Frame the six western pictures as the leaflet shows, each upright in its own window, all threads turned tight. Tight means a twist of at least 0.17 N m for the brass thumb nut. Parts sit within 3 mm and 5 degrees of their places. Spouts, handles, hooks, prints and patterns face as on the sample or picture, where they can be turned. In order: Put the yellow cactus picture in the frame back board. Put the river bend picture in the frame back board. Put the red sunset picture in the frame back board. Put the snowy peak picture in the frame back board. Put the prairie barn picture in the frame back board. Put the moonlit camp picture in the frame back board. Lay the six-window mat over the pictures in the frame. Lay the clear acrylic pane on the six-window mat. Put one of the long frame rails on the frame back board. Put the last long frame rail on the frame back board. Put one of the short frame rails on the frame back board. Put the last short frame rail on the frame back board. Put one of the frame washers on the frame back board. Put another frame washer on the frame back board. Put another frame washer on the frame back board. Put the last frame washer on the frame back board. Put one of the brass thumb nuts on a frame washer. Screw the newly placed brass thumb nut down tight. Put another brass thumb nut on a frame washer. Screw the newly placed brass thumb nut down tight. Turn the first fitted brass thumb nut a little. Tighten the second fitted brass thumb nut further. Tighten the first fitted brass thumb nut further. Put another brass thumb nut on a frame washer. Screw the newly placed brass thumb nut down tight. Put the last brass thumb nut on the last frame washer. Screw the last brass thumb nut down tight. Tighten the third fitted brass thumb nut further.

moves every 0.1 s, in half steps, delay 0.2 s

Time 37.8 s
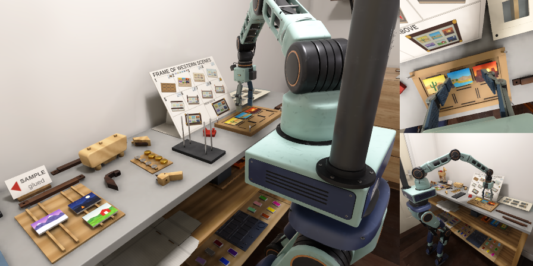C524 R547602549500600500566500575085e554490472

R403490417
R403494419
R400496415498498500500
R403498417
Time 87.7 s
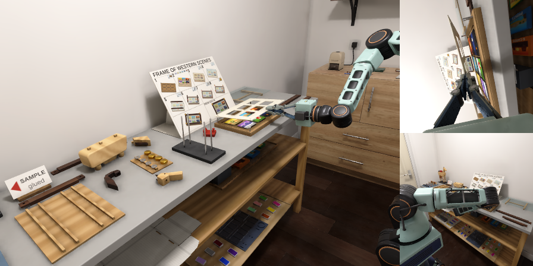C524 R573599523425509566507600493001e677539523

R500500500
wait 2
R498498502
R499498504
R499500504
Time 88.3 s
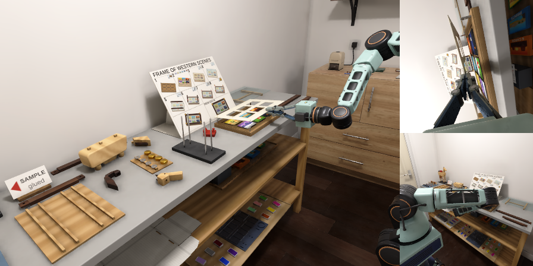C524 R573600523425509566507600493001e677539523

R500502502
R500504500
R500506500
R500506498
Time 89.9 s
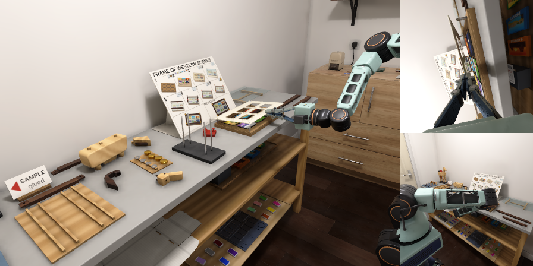C524 R572603524425509566507600493001e677542522

R500514500
R500510500498500498500
R502506500
R500504500
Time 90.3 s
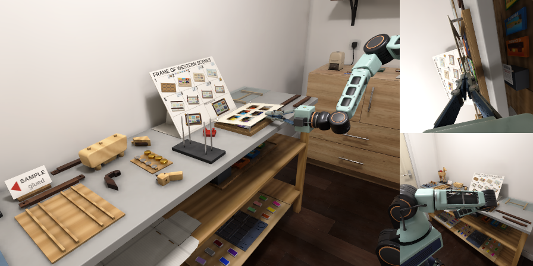C524 R572605524425509566507600494001e676543522

hold
hold
R500500502497500496510
R500500502492500491507
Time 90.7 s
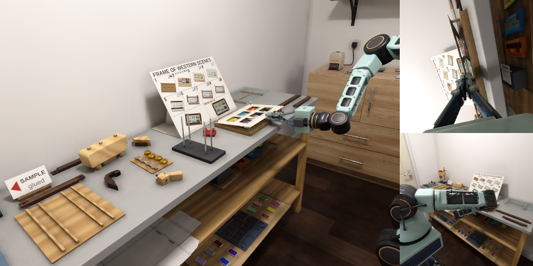C524 R572606523425511566507599492001e676543522

R500498500489500486500
R502498498486500482500
R505500495485500485500
R507502493485500487500e516478507
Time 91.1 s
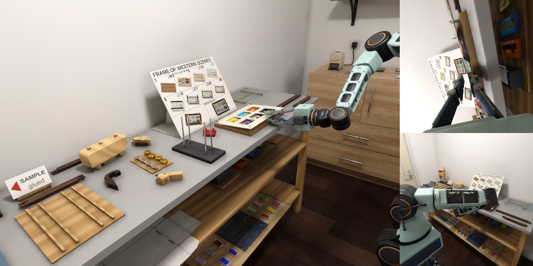C524 R572606523427521565515598486016e677537523

R509506492492500489500
R511508492
R512502490
R516490489500500500503
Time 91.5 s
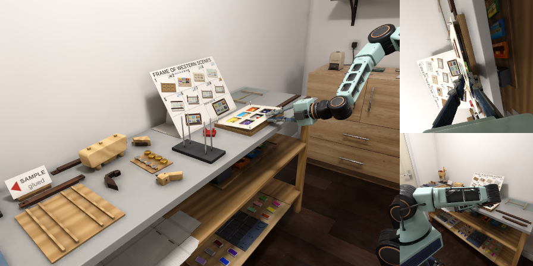C524 R574607522429532562524595478013e679534524

R521470492
R529454501
R554458524
R580472554
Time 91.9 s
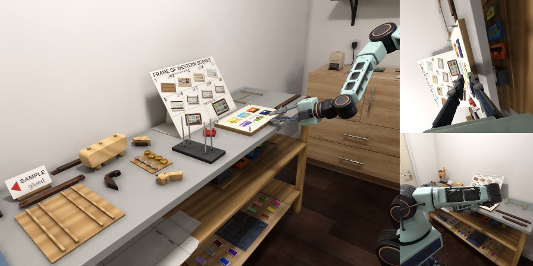C524 R577604520429532562524595478016e681532525

R583482582
R570486599500500502500e603454505
R548490613e585466498
R532494622
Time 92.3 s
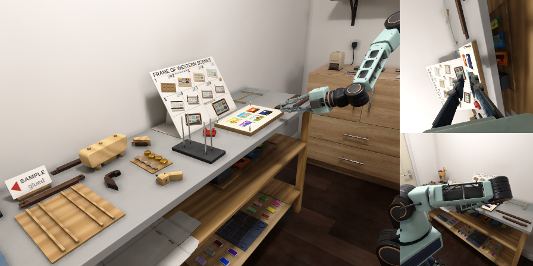C524 R592597530429532562524595478016e698521528

R512502624
R498508627500502500500
R485514625
R478516620
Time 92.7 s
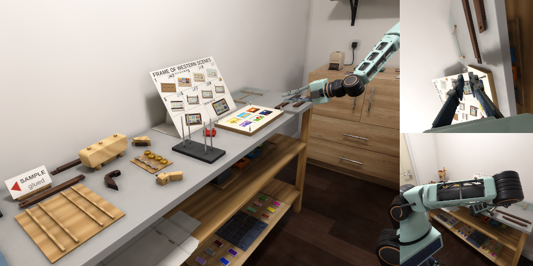C524 R599596556429532562524595479016e712515527

R470514622
R464512619
R461514615
R459518606
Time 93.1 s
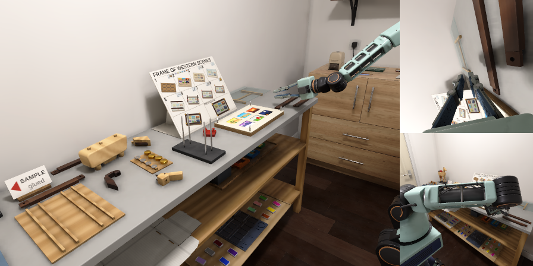C524 R594600587429532563523595479016e708522528

R464518588
R472516566
R481518540
R489518518
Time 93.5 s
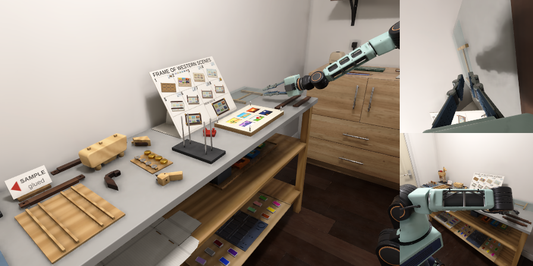C524 R587603607429532563524595478016e700531528

R493510505
hold
hold
hold
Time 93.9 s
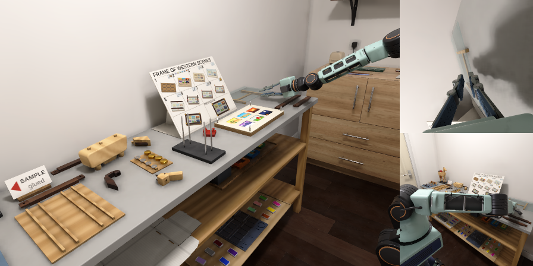C524 R585606614429532563524595478016e696539527

hold
hold
R496508503
R491518506
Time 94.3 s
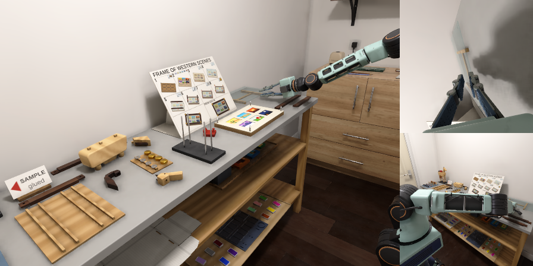C524 R585606613429532563524595478016e696539527

R485526509
R484526511
R484518513
R486506513
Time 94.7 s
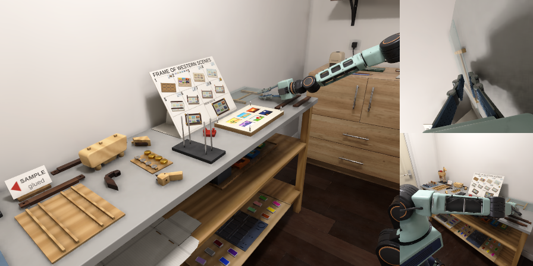C524 R583610615429532563524595478016e694543526

R486502513
R488500510
R493492507503500504500
R498482500508500509500
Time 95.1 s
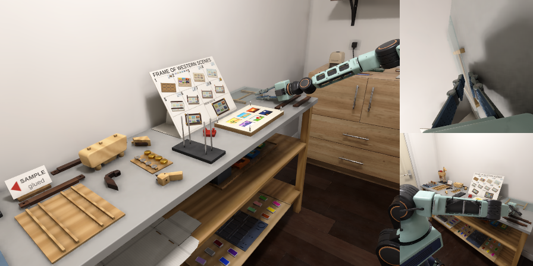C524 R580612618429532563524595478015e689548524

R502476500513500514500
R502474502516500517500
R502482502513500516500e508538490
R500490500508500511500e499514494
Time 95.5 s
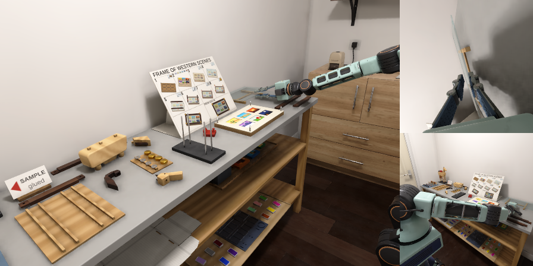C524 R579608618427522565517597485016e691553523

R496494501505500505500e491502498
R494498503e485496499
R493498505e482492501
R491498508e478492500
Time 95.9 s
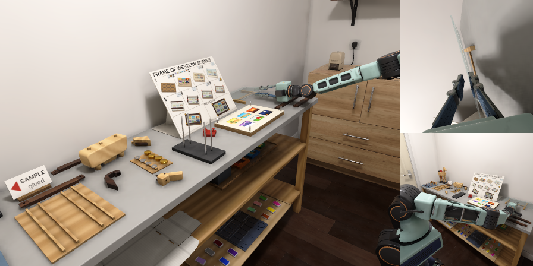C524 R579606619426514566510599490016e691558522

R491498508e478494500
R491500508e481494496
R495500505e484494499
R497500505e487494498
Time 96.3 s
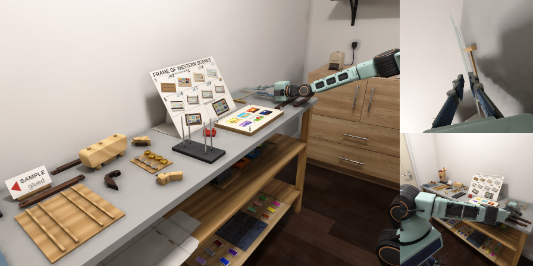C524 R577606620426514566510599490016e687557521

Re492496500
hold
hold
R500500500500500500484
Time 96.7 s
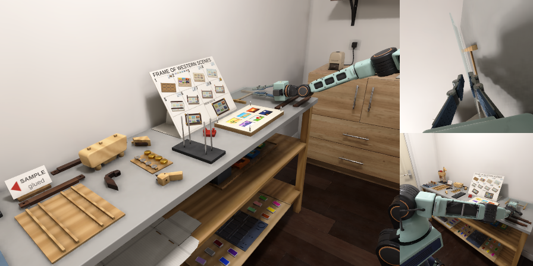C524 R576606621426514566510599490016e684555521

hold
hold
hold
hold
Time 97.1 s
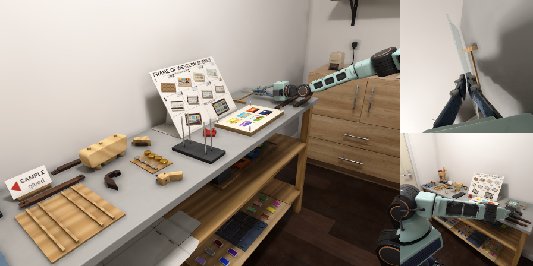C524 R576606621426515566511599490003e684555521

hold
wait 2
R500498500
R500496500
R503488495
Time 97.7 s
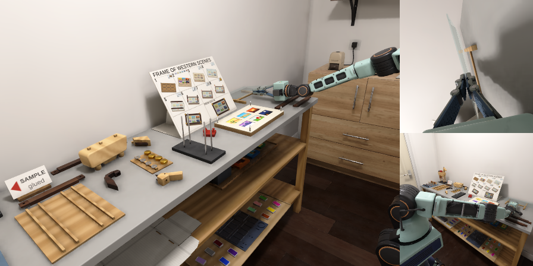C524 R576606621426515566511599490002e684555521

R510478490
R520466478
R528460464502500502500
R539460448
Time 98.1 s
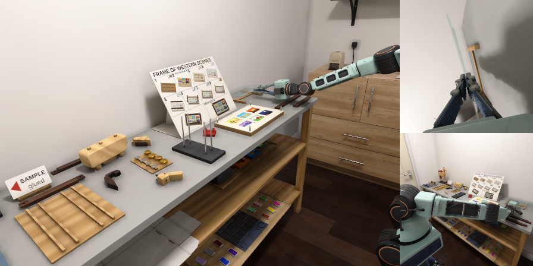C524 R578603620426515566511599490002e688553523

R547466436
R552468431
R550470431503498504500
R549470436
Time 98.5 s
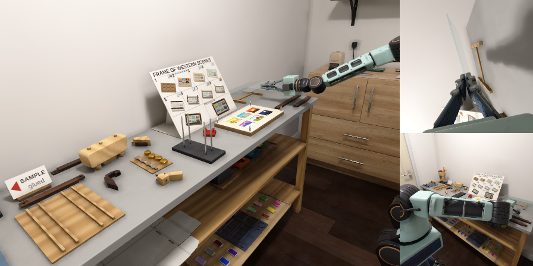C524 R587595608427514567511599490002e704543527

R550470433
R541468427
R526474422
R501486418
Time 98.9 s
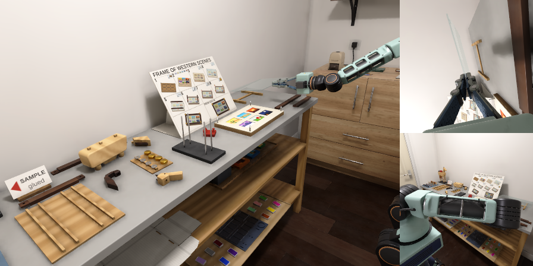C524 R598589593427513567510599491002e719533527

R478494419503498504500
R464502417
R460508418e468528504
R458510420
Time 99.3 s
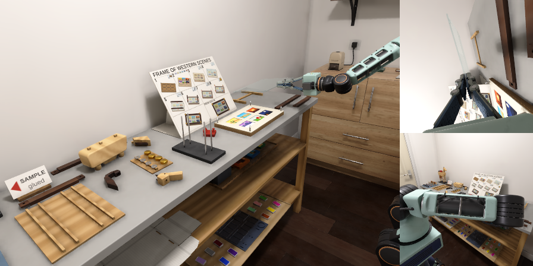C524 R597586576426512567509599492002e722529527

R459510422503498504500
R459512422
R461514422
R461516422
